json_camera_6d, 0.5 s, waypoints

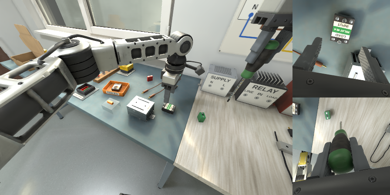R 300 -105 280, 0 74 67, 100 0 0, 29. L 103 -10 465, 0 74 67, -49 58 -65, 64. Base. Head 6 42. Camera 397, 0 -74 -67
{"right": {"position": [0.300, -0.105, 0.280], "rotation": [0.002, -0.671, 0.741, 1.000, 0.002, 0.000], "gripper": 0.029}, "left": {"position": [0.103, -0.010, 0.465], "rotation": [0.872, 0.326, -0.365, -0.490, 0.582, -0.649], "gripper": 0.064}, "base": [0.000, 0.000, 0.000], "head": [0.108, 0.734]}

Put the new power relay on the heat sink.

{"right": {"position": [0.300, -0.105, 0.280], "rotation": [0.002, -0.672, 0.741, 1.000, 0.002, 0.000], "gripper": 0.019}, "left": {"position": [0.110, 0.046, 0.512], "rotation": [0.872, 0.325, -0.365, -0.489, 0.583, -0.649], "gripper": 0.064}, "base": [0.000, 0.000, 0.000], "head": [0.109, 0.733]}
